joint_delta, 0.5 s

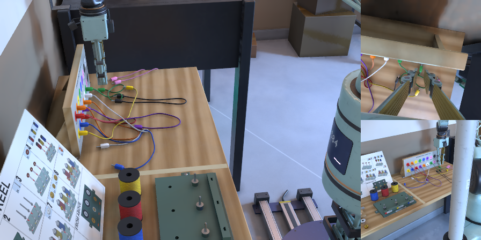R joints 30 56 80 0 43 -33, 825 -465 61, 0 0 -100, 5 -100 0, 22. Torso joints 160. Base. Camera 649 901 766, -6 -83 -56, -100 9 -2

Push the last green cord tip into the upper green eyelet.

R499521498500480501500 B500500500
